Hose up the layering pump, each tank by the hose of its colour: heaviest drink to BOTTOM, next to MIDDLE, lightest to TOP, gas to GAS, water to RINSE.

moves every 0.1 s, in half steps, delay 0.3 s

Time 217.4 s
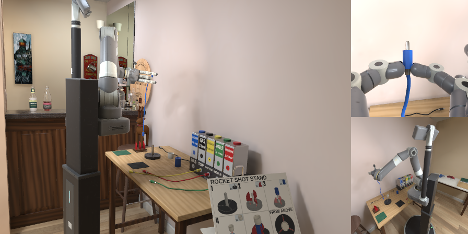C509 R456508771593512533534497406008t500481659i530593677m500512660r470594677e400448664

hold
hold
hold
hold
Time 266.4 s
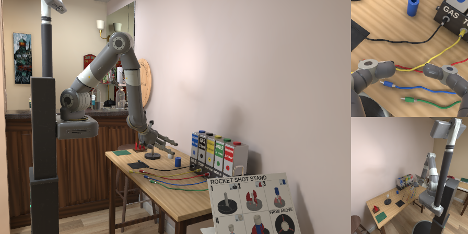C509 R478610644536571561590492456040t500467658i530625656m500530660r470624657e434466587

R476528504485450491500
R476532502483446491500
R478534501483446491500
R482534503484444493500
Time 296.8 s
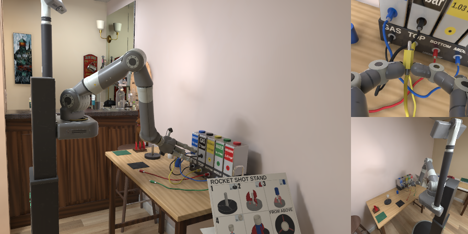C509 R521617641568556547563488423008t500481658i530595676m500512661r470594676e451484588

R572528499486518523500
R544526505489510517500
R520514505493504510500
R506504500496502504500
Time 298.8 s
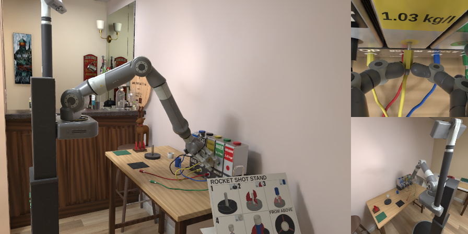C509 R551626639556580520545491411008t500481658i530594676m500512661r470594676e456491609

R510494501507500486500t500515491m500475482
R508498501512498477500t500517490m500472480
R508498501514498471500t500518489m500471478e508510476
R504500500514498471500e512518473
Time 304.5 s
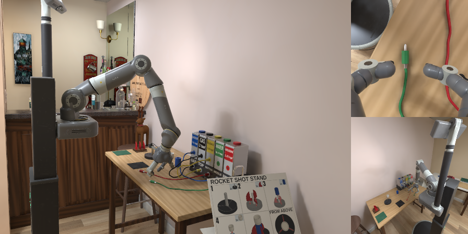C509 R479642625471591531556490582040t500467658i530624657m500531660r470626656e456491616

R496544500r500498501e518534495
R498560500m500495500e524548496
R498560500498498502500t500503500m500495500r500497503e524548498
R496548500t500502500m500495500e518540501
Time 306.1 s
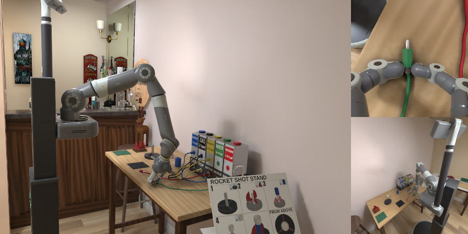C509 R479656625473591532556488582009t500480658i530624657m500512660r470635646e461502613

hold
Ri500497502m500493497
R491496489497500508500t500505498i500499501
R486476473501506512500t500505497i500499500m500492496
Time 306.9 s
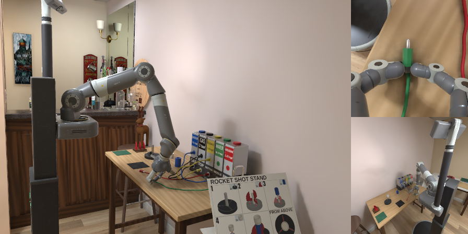C509 R478650620471588537563488577008t500480658i530618663m500512660r470629653e460499608

R558458466528562506500m500488494r500493506e485500393
R560464474528562502500t500509496i500496503m500487493r500493506
R562466474528564500500t500509495i500496502m500486492r500493505
R564470476528564496500
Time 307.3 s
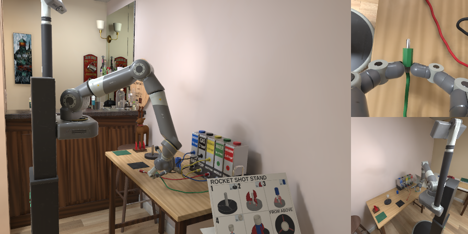C509 R487640612482578560587484547008t500480658i530615665m500512660r470621660e459498593

R563472480525564492500t500511494i500497502m500484491r500498501
R566474478523566489500i500498501r500498501
R566474470521570487500i500498502m500483490r500501499
R565472460517572487500t500512493i500497502m500482489r500506496
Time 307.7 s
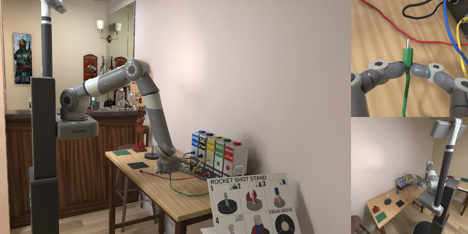C509 R503632610518562576597478494008t500481659i530611667m500512661r470607670e454498570

R563474456513574489500
R563476454509574489500t500513493i500497501m500480488r500523490
R563476452505572490500
R563476452503570492500t500514492i500498501m500479487r500536487
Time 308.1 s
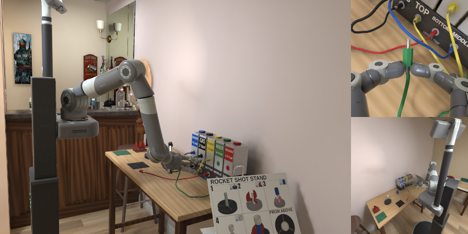C509 R518626611551549571586476454008t500481659i530608669m500512661r470576683e450499561

R569476461498568500500t500515491m500478486r500542485
R580476473493564510500i500498502m500477485r500547485
R583478489491550519500
R576484503488532529500t500516490i500497502m500476484r500553486
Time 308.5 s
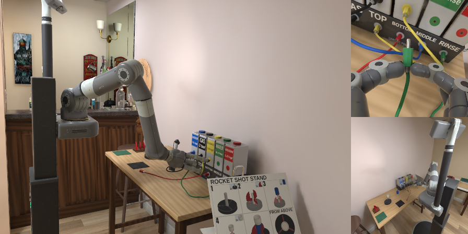C509 R532623611575544550562480424007t500481659i530606670m500512661r470552687e449500560

R571494513488520533500t500519488m500473483r500552486
R567506518486514535500t500516489i500497501m500480488
R559516516484510531500r500545487
R548520509482508525500t500474504i500522484m500499503r500565471
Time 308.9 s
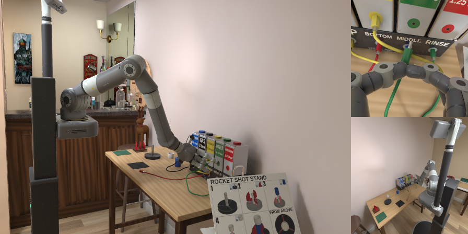C509 R547622616571562533549490413000t500487658i530603672m500504657r470555686e452494572

R534518498485504515500t500478500
R521506489t500489499
R513500479492502499500t500505500i500508494
Rt500510502
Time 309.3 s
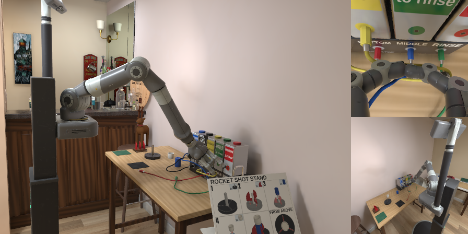C509 R556627622558577526547494412001t500477658i530617663m500501658r470572684e457497582

R514498475t500508502
Rt500507501
R502502496500500500500t500506500
Rt500504498i500499501m500494496r500543475
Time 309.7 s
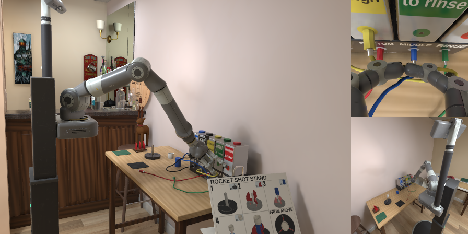C509 R555627624557578526547494412000t500482658i530625657m500503660r470580683e457497584

Rt500509495i500496503m500483489r500534481
Rt500514491i500492506m500473480r500526487
Rt500515490i500492506m500472478r500519491
R511498483496500498500i500492506r500515493
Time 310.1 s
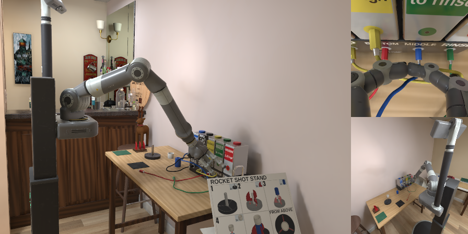C509 R554627625556578528547497412000t500486656i530624658m500504660r470586680e457497583

R505488486504500502500t500515491i500492506r500513494
R499478488513500509500i500492505r500513494
R493470492521500511500i500492505r500512495
R486466495525498514500i500492505m500473479
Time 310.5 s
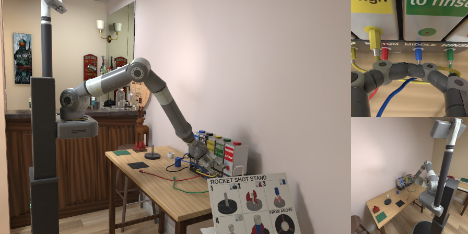C509 R554626625555578529547500412000t500487656i530614665m500503659r470584681e457497579

R478462503527498514500i500492505r500511496
R475460508527498514500i500492505
R473456514527498514500i500491504
R473454520527498514500i500493503
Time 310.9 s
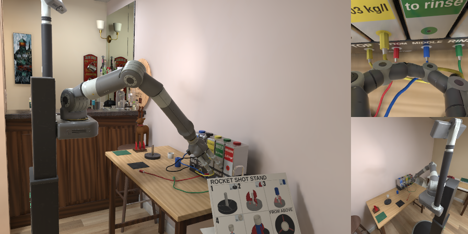C509 R550620626547577544545522413000t500487656i530604671m500503659r470589678e451504558

R472452524521498511500i500495502
R474450528515498509500
R476446531
R478446529
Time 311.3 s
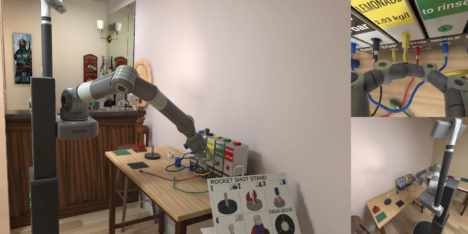C509 R543610630539572557542541419000t500487656i530596675m500503659r470596676e445509546

R485452521e486468503
R489460513
R496476506
R498490502
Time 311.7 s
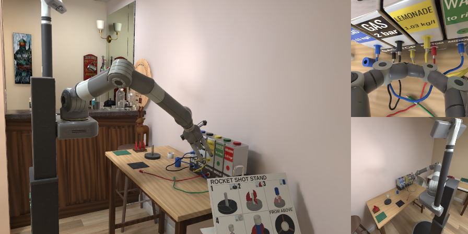C509 R539599636538571560542544421000t500487656i530595676m500503659r470596676e441501547

R500498500
hold
R500498498
R492490495498500504500t500509494i500506497m500483486r500505497
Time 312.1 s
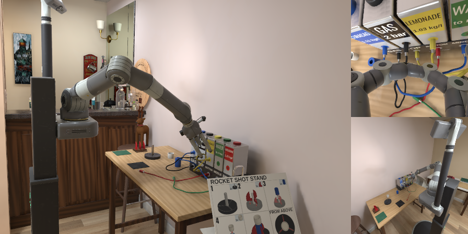C509 R538596637537571560542545421000t500487656i530595676m500503659r470596676e440499547

R481480491493500508500t500495501i500519489m500506497r500517491
R465468484489502509500t500483502i500522487m500525500r500522487
R452462475485502511500t500481503i500522486m500526501r500521486
R444470470481502509500i500515489m500522503r500513490
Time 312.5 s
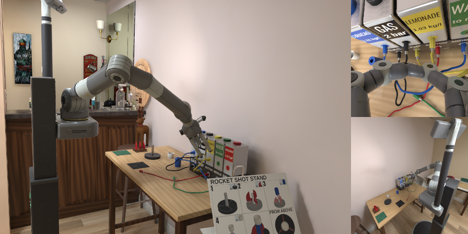C509 R536594636535573558540544420000t500486656i530600673m500503659r470601673e439495548

R442484468480502503500i500509493m500511501r500509492
R442504468476504494500r500505496
R444520470473504490500i500503497
R455526479475504488500t500499500i500501499
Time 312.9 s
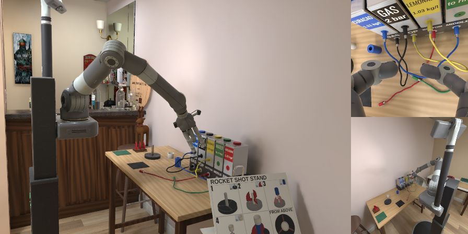C509 R526588630533580549537537415035t500470659i530623659m500528660r470621660e432482552

R469526484479504489500
R475526486479502489500i500502498
R479524491481502489500
R484518495485502491500
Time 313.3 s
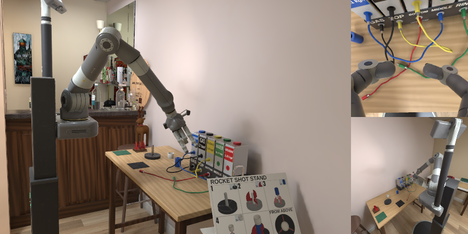C509 R515593623542585532536516408040t500467658i530623659m500531660r470625657e424464569

R486516495486502493500
R488516493486502493500
R488514493486502493500
R488514495486502493500
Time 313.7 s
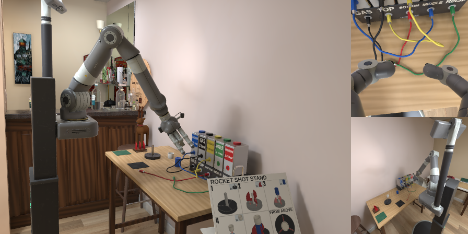C509 R511597621549585521536503407041t500467658i530623659m500531660r470625657e424458587

R488516495488502493500
R490516495488502493500
R492510495490502495500
hold
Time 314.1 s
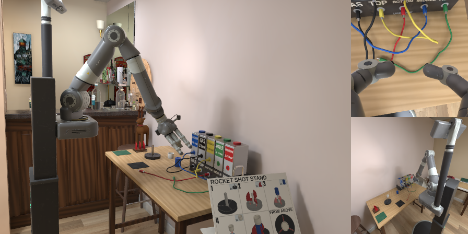C509 R509600620553584514535494407041t500467658i530623659m500531660r470625657e424457600

hold
R500502498
hold
R498516496500504502500
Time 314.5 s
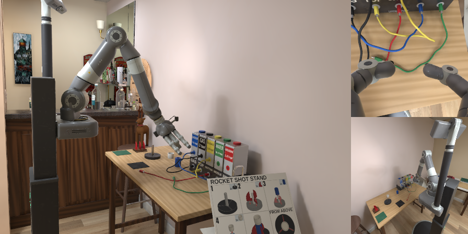C509 R508602619555583510534488407041t500467658i530623659m500531660r470625657e424457609

R497538486500508502500
R497570478500510504500
R498598472502514506500
R504614476501516508500
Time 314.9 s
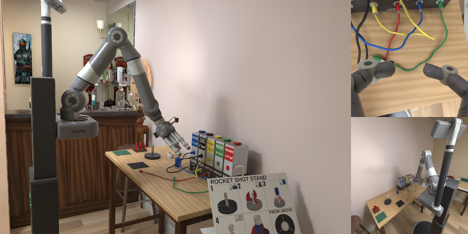C509 R507606618555583508531489406041t500467658i530623659m500531660r470625657e427459610

R511618485499514508500
R524616504497510508500
R533612520498504506500e567600542
R531596522498500504500e552590535
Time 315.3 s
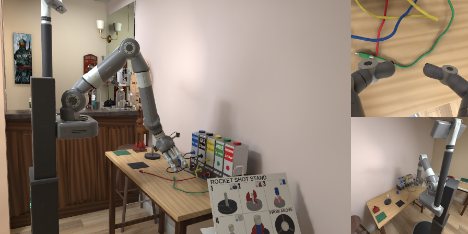C509 R509630613550586503522491403041t500467658i530623659m500531660r470625657e445476613

R521574515e537570522
R512550507e523548514
R506532504e513532509
R502518504500500500500e508518505
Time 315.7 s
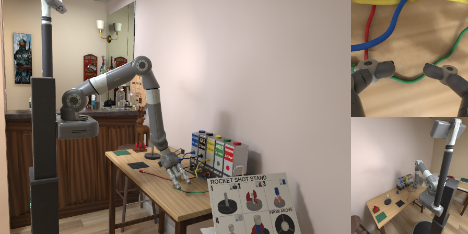C509 R514650616547588501520490403041t500467658i530623659m500531660r470625657e455491619

R502506502e504508500
R492504495e502502496
R477502486500496500500e501498488
R459502477500494500500
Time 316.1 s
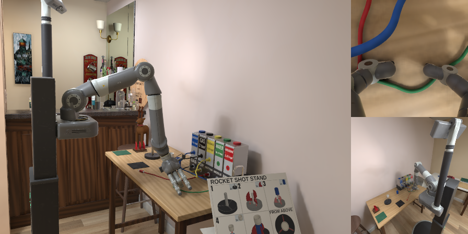C509 R515656617547588501520491403040t500468658i530623659m500531660r470625657e459499621

R448504471500492500500
R442504466500490500500
R436502464498488500500
R436502466498488500500
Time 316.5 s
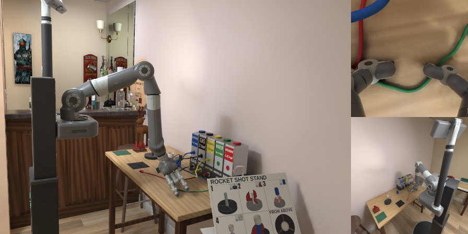C509 R508656613547588503524491403040t500467658i530623659m500531660r470625657e459498616

R444504470500490502500
R456504475500492502500
R467504482500494500500e501502486
R479502489
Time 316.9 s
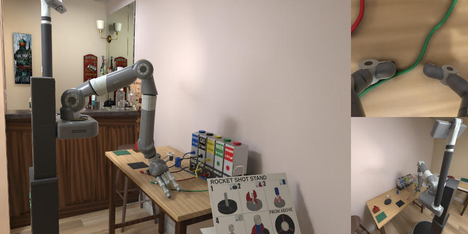C509 R497656606547588506531490405040t500467658i530623659m500531660r470625657e459497610

hold
hold
R496498500
R492478499498494500500
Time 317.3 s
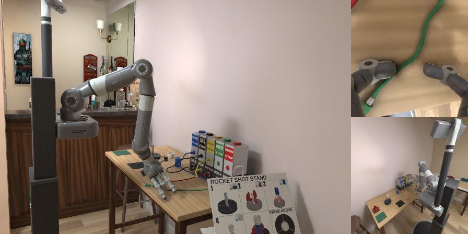C509 R491656603547588508534491406040t500467658i530623659m500531660r470625657e459496605

R486452497498484500500
R474434496496468502500
R460430495494452502500
R456438495492444499500e456436467
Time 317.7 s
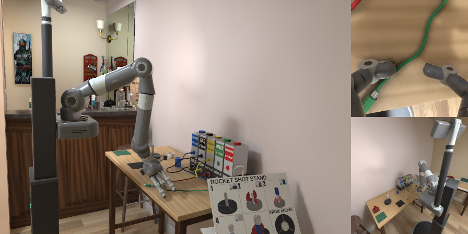C509 R490652603546588509537490408040t500467658i530623659m500531660r470625657e458494605

R454448495492442499500e460448471
R454456499494442500500e462456471
R456462497494442500500e464462474
R456466497494442500500e465468478
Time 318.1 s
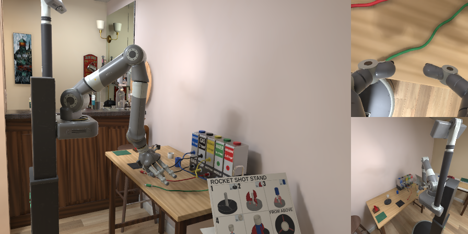C509 R480637602540589522571484432040t500467658i530623659m500531660r470625657e447477598

R456468495494442500500e469472484
R460472497496440498500e475476490
R464474500496440498500e480482499
R468478500498440500500e486486507
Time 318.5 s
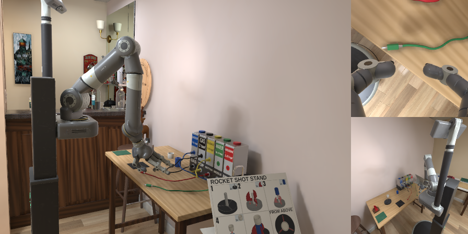C509 R470629602529590532593480470040t500467658i530623659m500531660r470625657e439469594

R474482504498438500500
R480490507498438500500
R489496509498438502500
R499504514500436504500
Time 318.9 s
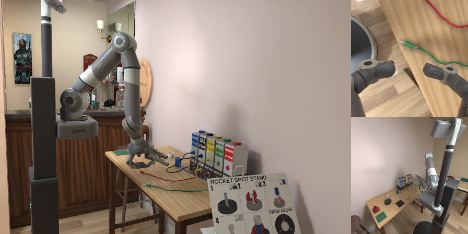C509 R463624602514590541596478516040t500467658i530623659m500531660r470625657e436466595

R511512517498436506500
R527526524495436510500
R538536529495438512500
R544548531493438512500
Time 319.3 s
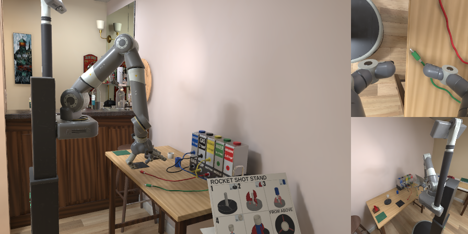C509 R461624604495591542581479554040t500467658i530623659m500531660r470625657e438468599

R544554529493442510500
R535556522494456506500
R523552516496472504500
R512532507498486500500
